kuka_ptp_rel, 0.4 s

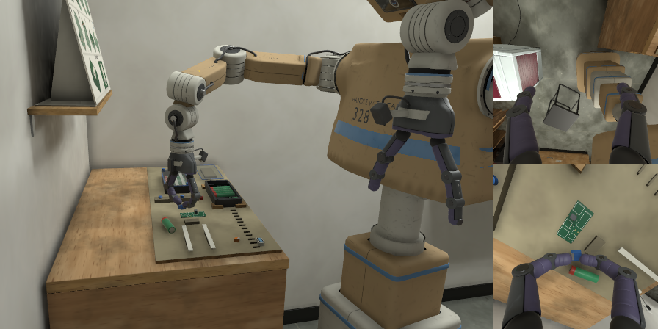R joints 97 29 -113 75 -71 10 23, 461 -299 45, 0 0 -100, -40 92 0, 10, tips 0 -13 130, 0 13 131. L joints 140 40 -112 136 -71 33 -86, 279 254 233, 0 0 -100, 0 -100 0, 126, tips 0 75 146, 0 -74 147. Torso joints 501. Base. Camera 740 640 413, -43 -87 -25, -90 43 4

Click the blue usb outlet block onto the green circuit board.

R: PTP_REL {A1 0.05, A2 5.66, A3 0.01, A4 4.48, A5 0.28, A6 -1.64, A7 24.37}
R: GRIP(0.0)
L: PTP_REL {A1 0.06, A2 0.00, A3 0.01, A4 -0.06, A5 -0.03, A6 0.09, A7 -0.06}
